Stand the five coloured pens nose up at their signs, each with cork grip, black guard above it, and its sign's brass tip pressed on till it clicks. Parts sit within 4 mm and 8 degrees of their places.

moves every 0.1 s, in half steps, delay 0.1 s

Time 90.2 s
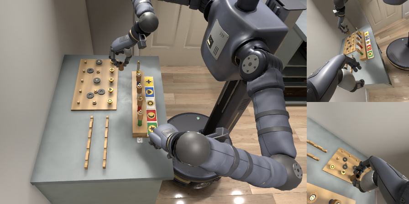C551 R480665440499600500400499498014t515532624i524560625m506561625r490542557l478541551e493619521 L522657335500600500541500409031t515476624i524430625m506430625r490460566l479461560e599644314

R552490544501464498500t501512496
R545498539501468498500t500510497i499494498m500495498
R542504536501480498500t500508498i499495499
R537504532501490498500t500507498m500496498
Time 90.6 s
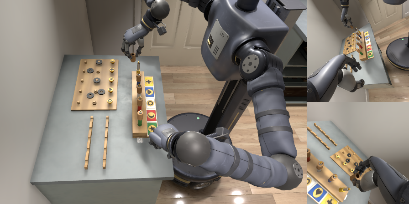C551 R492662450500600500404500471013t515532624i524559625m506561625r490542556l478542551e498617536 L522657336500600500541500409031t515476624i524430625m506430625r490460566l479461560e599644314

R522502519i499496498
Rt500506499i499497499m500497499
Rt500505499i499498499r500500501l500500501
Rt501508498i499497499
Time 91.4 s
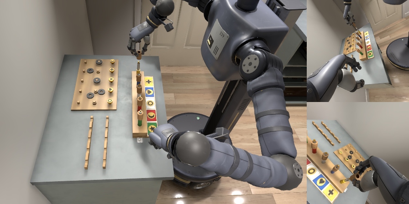C551 R497662454501600501406501467014t515531624i524560625m506561625r490542557l478542552e501618541 L522657336500600500541500409031t515476624i524430625m506430625r490460566l479461560e599644314

R498522499493500502500t503526490i497487495m500487494r500500499l501500500
R500526500496500500500i497487495l501500499
R500526500i497486495r500501498
R500522500t501518494i498490497m500490496l500500499
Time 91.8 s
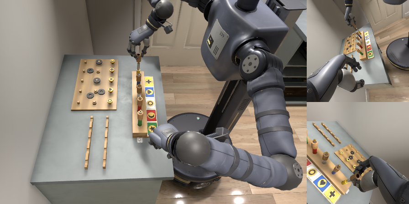C551 R496667454501600497406499467012t515533624i523559625m506561625r490542557l478542552e501621543 L522657336500600500541500409031t515476624i524430625m506430625r490460566l479461560e599644314

R500522500t501517494
R502526501
R501532503t502518494e501510503
R501538503t502521493i498489496m499489496
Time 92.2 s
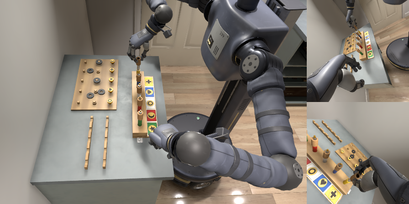C551 R497672454500600496406499467012t515533624i523559626m506561625r490543556l478542551e501624543 L523657335500600500541500409031t515476624i524430625m506430625r490460566l479461560e599644314

R500542500t502524491i498487495m499488495
R500540500t503525490i498486494m499487494
R501534503
R501528503i497487495
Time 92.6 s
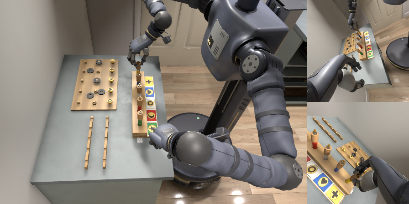C551 R497678454500600496406499467012t515533624i524558625m505560625r490543556l478542551e502628543 L523657336500600500541500409031t515476624i524430625m506430625r490460566l479461560e599644314

R500520500t503525490
hold
hold
hold
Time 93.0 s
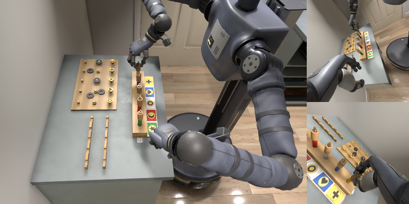C551 R496681454500600496406498467011t515533624i523558625m505560625r490543556l478542551e502629543 L523657336500600500541500409031t515476624i524430625m506430625r490460566l479461560e599644314

R501506503t501513496i499494498m500493498
R501500503t500501500i500499500m500499500
R499500502t500499500i500501500m500501500
Rt500498500i500503500m500503500
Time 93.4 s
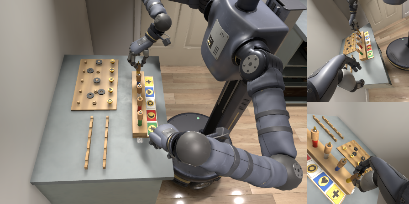C551 R497680454500600496406499467014t514531624i524559625m505561625r490543556l478542551e502629543 L522657336500600500541500409031t515476624i524430625m506430625r490460566l479461560e599644314

Rt500497500i500504500m500504500
R500496500t500493500i500510500m500509500r500499502l500499501
R500474500t501491500i500511500m501510500r500500504l501497503
R500452500i500508500m501506500r500499504l501498505
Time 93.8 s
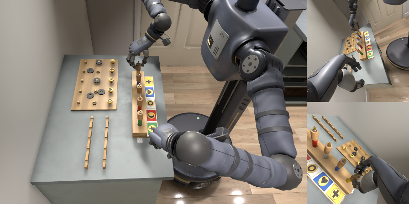C551 R497679454501600497406500467026t514526624i524567625m505568625r490542557l478541552e502629543 L522657336500600500541500409031t515476624i524430625m506430625r490460566l479461560e599644314

R502442501t500497500r500497504e498464499
R502446501t500499500m501500500r500498504l500500502e498464499
R500468500r500499505l500500502e501478498
R499490502
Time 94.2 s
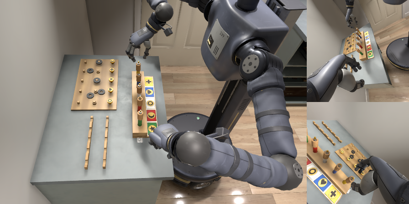C551 R497668454500600497406499467036t515521624i524572625m506572625r490540563l478539556e501622543 L523657335500600500541500409031t515476624i524430625m506430625r490460566l479461560e599644314

Rl501500502
Rr500500501
Rl500500502
Rt500497501i499505501m500496498l500500501
Rt500487502i497516502m499483487
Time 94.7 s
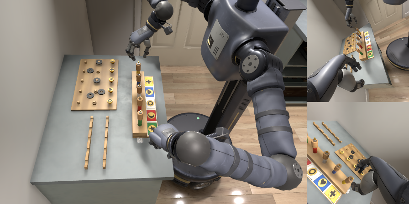C551 R497667454501600497406500467036t515521624i524572625m506572625r490540566l479539559e501621543 L522657336500600500541500409031t515476624i524430625m506430625r490460566l479461560e599644314

Rt500475501i495526500m499474469
R500500500t500472498i494526497m500477461
Rt500480497i494517497m501489468l500500501
hold
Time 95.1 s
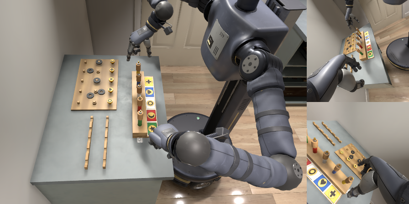C551 R497668454501600497406500467064t515494625i518601625m506544588r490540566l479539559e501621543 L522657336500600500541500409031t515476624i524430625m506430625r490460566l479461560e599644314

Rm500499493
Rm500501495
hold
hold
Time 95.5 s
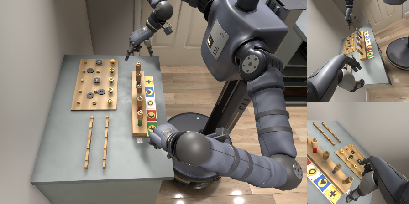C551 R497668454501600497406500467071t515488623i515605624m506543575r490540566l478539560e501621543 L522657336500600500541500409031t515476624i524430625m506430625r490460566l479461560e599644314

hold
hold
R484500498t500509502i500491502
R463500496500498500500t500516501i500483499
R441504496502496501500t500515499i500484496
